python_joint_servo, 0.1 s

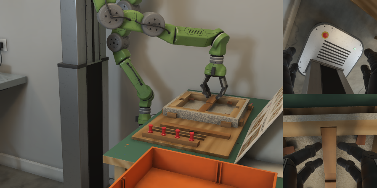R joints -37 17 50 17 32 -102 69, 495 116 884, -1 0 -100, 100 0 -1, 28, tips 18 -22 146, 18 22 146, -18 22 147, -18 -22 146. L joints -2 -25 -6 70 27 -43 117, 138 154 570, 6 -17 -98, 43 -89 18, 126, tips 18 74 147, 18 -74 147, -18 -74 147, -18 74 147. Torso joints 806. Base. Camera 815 -1371 1308, -40 87 -28, 91 42 2
right.servo_j([-0.645, 0.302, 0.874, 0.303, 0.560, -1.788, 1.206])
right.gripper.move(0.028)
right.move_thumb(0.018, -0.022, 0.146)
right.move_index(0.018, 0.022, 0.146)
right.move_middle(-0.018, 0.022, 0.147)
right.move_ring(-0.018, -0.022, 0.146)
left.servo_j([-0.043, -0.428, -0.107, 1.226, 0.472, -0.744, 2.034])
left.gripper.move(0.126)
left.move_thumb(0.018, 0.074, 0.147)
left.move_index(0.018, -0.074, 0.147)
left.move_middle(-0.018, -0.074, 0.147)
left.move_ring(-0.018, 0.074, 0.147)
torso.move(0.806)
base.move(0.000, 0.000, 0.000)

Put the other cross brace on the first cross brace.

right.servo_j([-0.620, 0.249, 0.980, 0.300, 0.593, -1.857, 1.283])
right.gripper.move(0.021)
right.move_thumb(0.018, -0.018, 0.145)
right.move_index(0.018, 0.017, 0.145)
right.move_middle(-0.018, 0.017, 0.146)
right.move_ring(-0.018, -0.017, 0.145)
left.servo_j([-0.048, -0.429, -0.107, 1.226, 0.471, -0.743, 2.040])
